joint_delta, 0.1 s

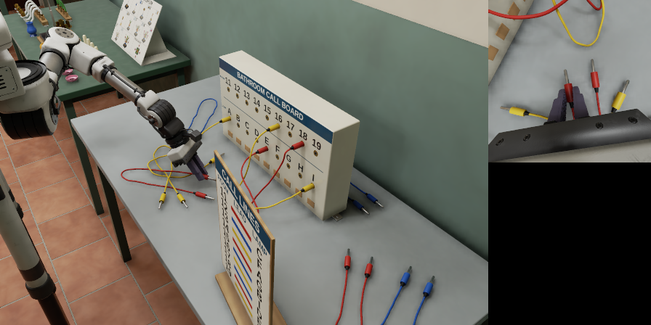R joints -67 95 116 132 -67 -38 -17, 636 -61 41, 28 -41 -87, -82 -57 0, 13. Torso joints 685. Base. Camera 152 -1014 885, 44 66 -60, 82 -57 -2

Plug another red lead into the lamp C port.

R490547452522428496515487 B500500500
